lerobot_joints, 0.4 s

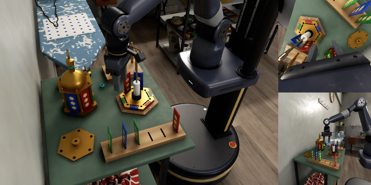R joints -18 35 77 0 69 56, 520 154 157, 0 0 -100, 61 79 0, 52. Torso joints 480. Base. Camera 671 752 683, -25 -68 -68, -94 34 0
{"j1.pos": -18.4, "j2.pos": 34.7, "j3.pos": 76.8, "j4.pos": 0.2, "j5.pos": 68.6, "j6.pos": 55.8, "grip.pos": 47, "t1.pos": 480.1, "forward.pos": 0.0, "left.pos": 0.0, "turn_left.pos": 0.0}

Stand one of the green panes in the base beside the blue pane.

{"j1.pos": -28.5, "j2.pos": 39.4, "j3.pos": 68.5, "j4.pos": -0.6, "j5.pos": 71.7, "j6.pos": 41.4, "grip.pos": 47, "t1.pos": 480.1, "forward.pos": 0.0, "left.pos": 0.2, "turn_left.pos": 0.0}
